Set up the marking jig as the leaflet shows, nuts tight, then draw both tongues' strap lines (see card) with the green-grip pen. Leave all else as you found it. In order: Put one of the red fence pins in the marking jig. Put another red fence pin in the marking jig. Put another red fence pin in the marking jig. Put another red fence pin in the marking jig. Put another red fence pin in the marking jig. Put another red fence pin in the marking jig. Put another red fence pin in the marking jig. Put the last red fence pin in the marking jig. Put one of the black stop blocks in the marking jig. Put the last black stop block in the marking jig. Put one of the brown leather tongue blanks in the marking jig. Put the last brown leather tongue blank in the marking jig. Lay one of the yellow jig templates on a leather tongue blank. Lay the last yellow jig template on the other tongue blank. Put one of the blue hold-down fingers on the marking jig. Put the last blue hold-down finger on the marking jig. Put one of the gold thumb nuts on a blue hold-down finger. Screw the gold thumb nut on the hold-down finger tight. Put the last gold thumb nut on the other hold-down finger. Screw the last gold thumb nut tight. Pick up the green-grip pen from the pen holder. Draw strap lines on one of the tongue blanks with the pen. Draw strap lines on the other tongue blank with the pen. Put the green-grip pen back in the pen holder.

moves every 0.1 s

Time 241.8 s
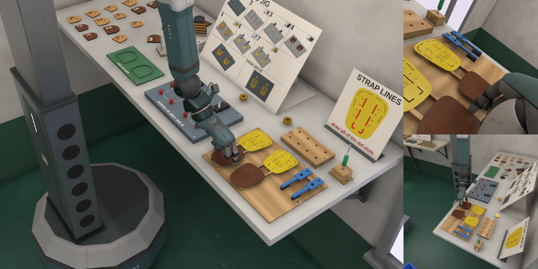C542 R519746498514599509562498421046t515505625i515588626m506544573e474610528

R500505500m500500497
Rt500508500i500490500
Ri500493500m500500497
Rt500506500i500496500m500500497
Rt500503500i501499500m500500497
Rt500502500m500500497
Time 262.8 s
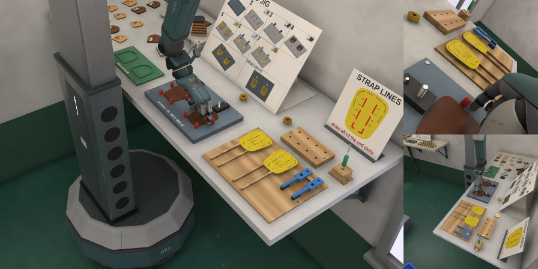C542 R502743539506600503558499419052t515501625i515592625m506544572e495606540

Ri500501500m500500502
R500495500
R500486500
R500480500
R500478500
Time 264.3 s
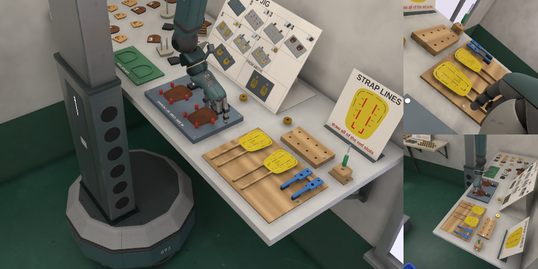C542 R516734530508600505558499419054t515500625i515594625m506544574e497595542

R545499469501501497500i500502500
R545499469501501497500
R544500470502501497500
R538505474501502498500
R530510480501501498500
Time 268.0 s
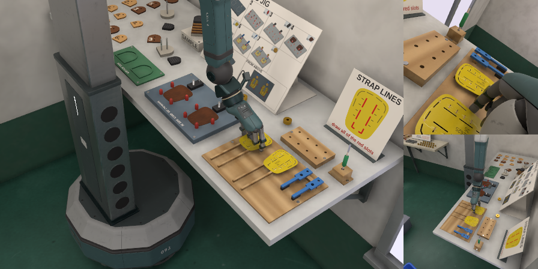C542 R541746513515599508555498416046t515504624i515587625m506544572e500610545

R500491500
R500489500
R500490500
R500494500
hold
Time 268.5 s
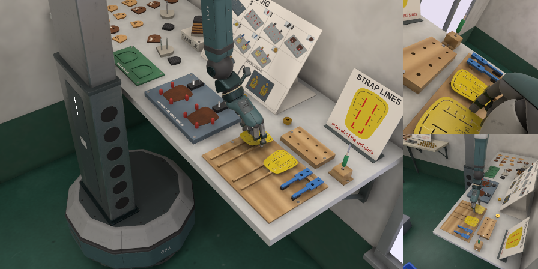C542 R541742513516599507554498416046t515504624i515587625m506544572e500605545

hold
R497492503
R493484507
R483483515
R473487525500500501500
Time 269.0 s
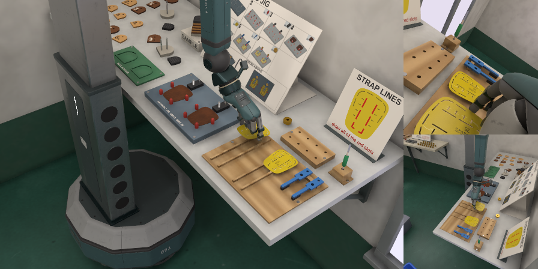C542 R537737516516599507554498416046t515504624i515587625m506544572e500599545

R465492533500499501500
R461496537500499501500
R459498539500499502500
R459499539500499502500
R459500539499499501500
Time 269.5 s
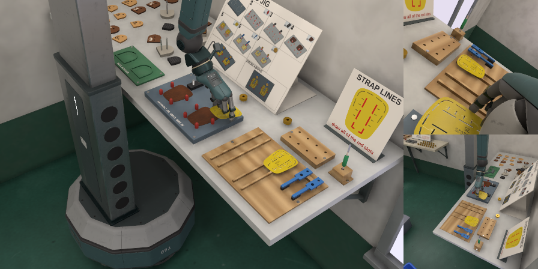C542 R519734533513599507556498417046t515504624i515587625m506544572e499595544

R459500540499499501500
R459499540500499502500
R458499540500499502500
R459499539499499502500
R460500537
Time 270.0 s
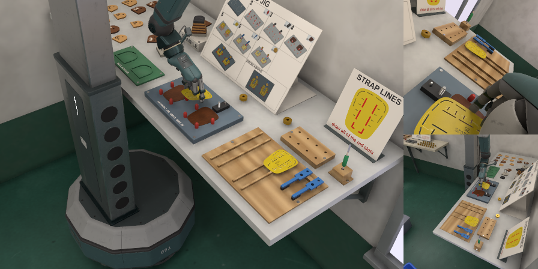C542 R494733556511599506557498418046t515504624i515587625m506544572e499604543

R465502533499499501500
R472505527
R481509518500500501500
R488511511
R495508505
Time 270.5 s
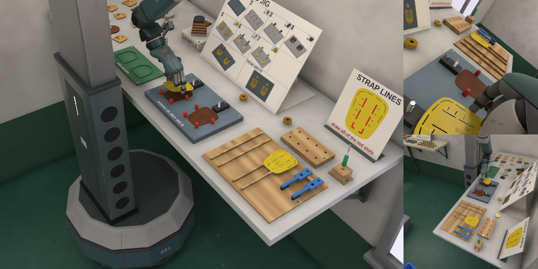C542 R481736568509599505558499418046t515504624i515587625m506544572e496617544

hold
R500501500
hold
hold
R500504500
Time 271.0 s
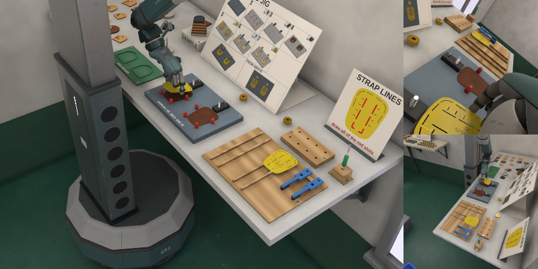C542 R481737568509599505558499418046t515504624i515587625m506544572e496619544

R500508500
R500508500
R501507500
R501507500
R501507501
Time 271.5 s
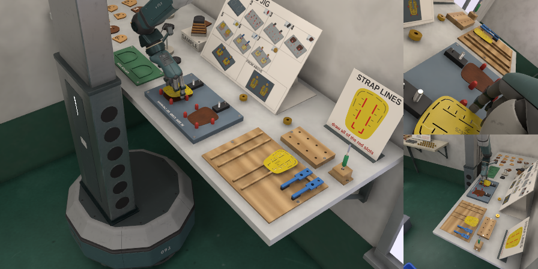C542 R481741568509599505558499419046t515504624i515587625m506544572e495622545

R501506501
R501505500
R500503500500500500500
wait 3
Rt500501500i500499500
Rt500499500i500501500
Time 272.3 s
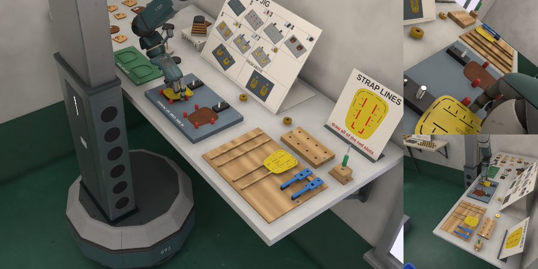C542 R481743568509599505558499419046t515504624i515587625m506544572e495623546

Rt500496500i500504500
Rt500495500i500505500
Rt500497500i500505500
Rm500500501
Rt500501500m500500502
R500498500
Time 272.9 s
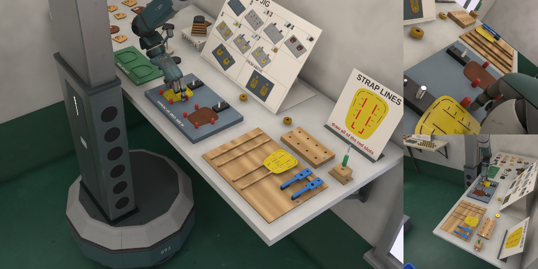C542 R481743568509599505558499419053t515500624i515593625m506544572e495623546

R500490500
R500482500m500500501
R500479500
R500480500
R500488500
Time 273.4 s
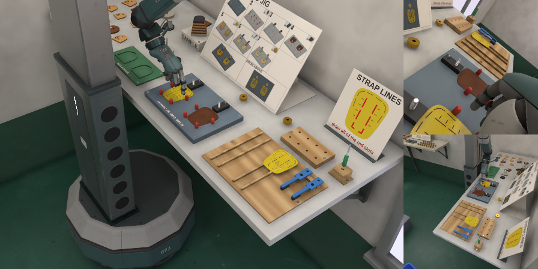C542 R481735568509599505558499419052t515501624i515593625m506544574e497617544

R500496500
hold
hold
R508500492
R517500483
R527500473
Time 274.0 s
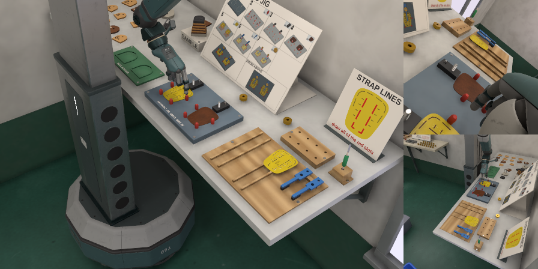C542 R484734565510599505558499419052t515501624i515593625m506544574e497612544

R533499466t500497500i500503500
R537499462500499500500
R539499461i500502500
R540499460
R539499460
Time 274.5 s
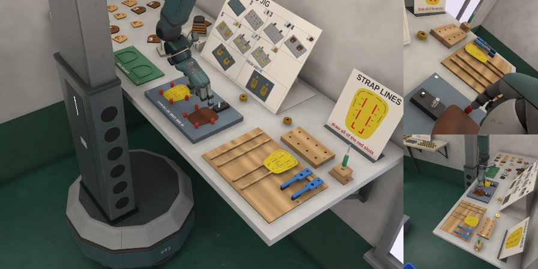C542 R504734545509599505559499419057t515498624i515596625m506544574e499598543

R539499460499499500500
R539499460
R539498461
R539499461500499500500
R539499460
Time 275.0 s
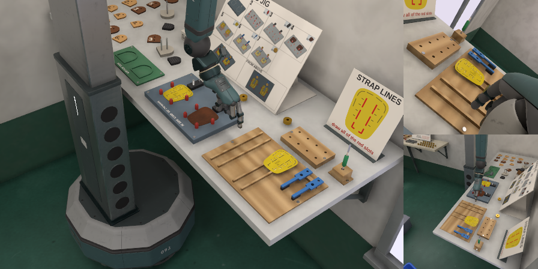C542 R525734524509599505560499420057t515498624i515596625m506544574e499594544

R538499460499499500500
R538499461499499500500
R538499461499499500500
R539499460499499500500
R538500461499499500500
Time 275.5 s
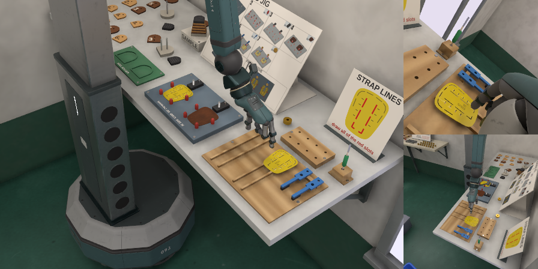C542 R546734503508600504561498421057t515498624i515596625m506544574e499600544

R533504466
R526509473499499500500
R514515485
R504517495
R500512500
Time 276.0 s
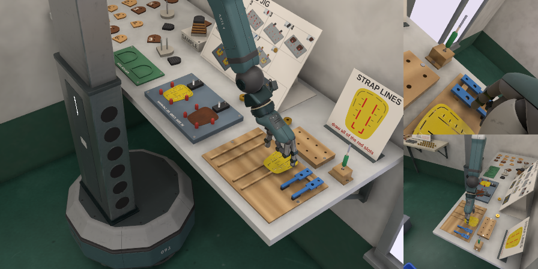C542 R558739492507600504562499422057t515498624i515596625m506544574e498614545

hold
hold
hold
R498506500501501500500t500503500i500497500
R498510499501502500500t501511501i501489501m500500498
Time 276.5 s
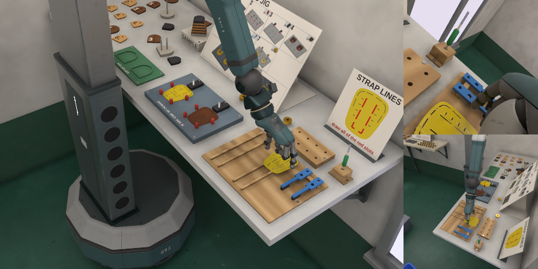C542 R558741492508600504562498421056t515499624i515595625m506544574e498617545

R498511499t500504501i500496501m500500499
R499510499t501514500i501487500m500500498
R499510500t500502500i500498500m500500501
R500508500t500511499i500489499m500500498
Rt499494499i499507499m500500502
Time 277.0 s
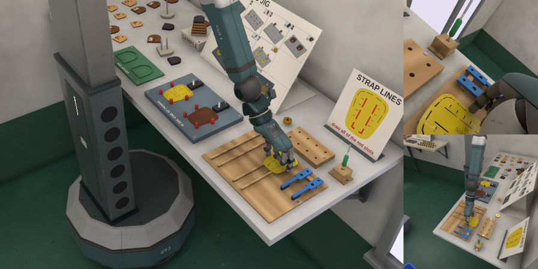C542 R557746491508600504561499421044t515507625i515587626m506544573e496623546

R500504501501500500500t500494499i500507499
Rt500493499m500500502
Ri500502500
R499501500500500500500i500499500
hold
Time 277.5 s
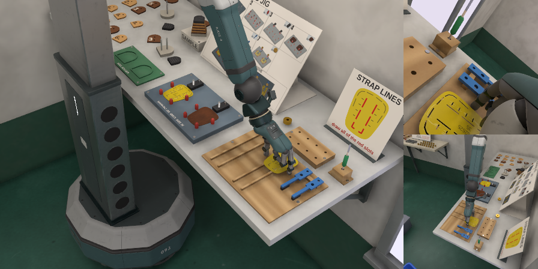C542 R557747491508600505561499421053t515500624i515593625m506544574e496624547

R500501500
hold
Rt500500501
hold
Rt500501500
Rt500501500
R500502500499500499500t500501500
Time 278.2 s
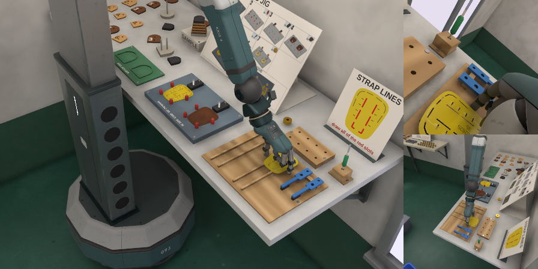C542 R557747491507600505561500421052t515500624i515592625m506544574e496624547

Rt500502500
hold
Rt500503500
hold
Rt500504500
Rt500508500i500494500
hold
Ri500494500
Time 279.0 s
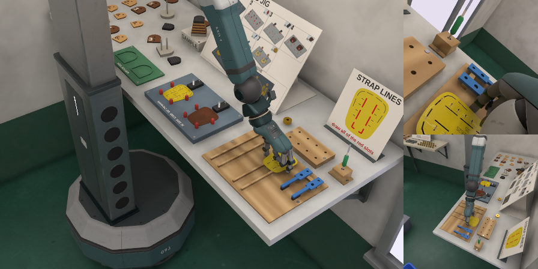C542 R557747491508600505561499421048t515502624i515587625m506544574e496624547

Rt500504501
Rt500505501m500500499
Rm500500498
R500502500
hold
Ri500498500
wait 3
